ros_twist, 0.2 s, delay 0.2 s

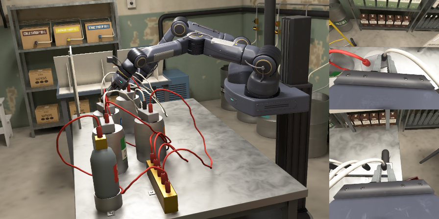R 717 -320 884, 69 16 -70, 22 -98 0, 15. L 780 172 1031, 71 4 -70, 5 -100 0, 15. Base. Camera 655 1707 1447, -8 -95 -31, -99 11 -7

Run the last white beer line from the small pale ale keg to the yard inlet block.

right_twist: {linear: {x: 0.002, y: 0.000, z: 0.030}, angular: {x: -0.01, y: -0.02, z: 0.02}}
right_gripper: {position: 0.000}
left_twist: {linear: {x: 0.000, y: -0.001, z: 0.031}, angular: {x: -0.01, y: 0.00, z: 0.00}}
left_gripper: {position: 0.000}
cmd_vel: {linear: {x: 0.000, y: 0.000}, angular: {z: 0.00}}
